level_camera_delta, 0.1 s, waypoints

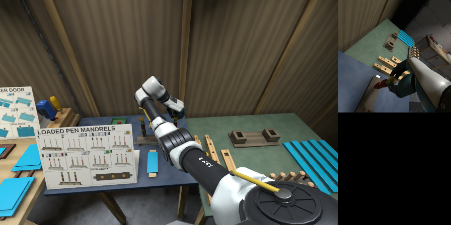R 35 552 592, 0 100 0, 100 0 -1, 16, tips 15 30 124, 24 62 126, 6 61 125, -10 43 56, -22 42 51. Base. Head -33 41. Camera 1557, 0 66 75, 100 0 0

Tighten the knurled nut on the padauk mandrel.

R499499501500490500486t501504499i499497499m500498500r500500500l500500500 B500500500 E498500
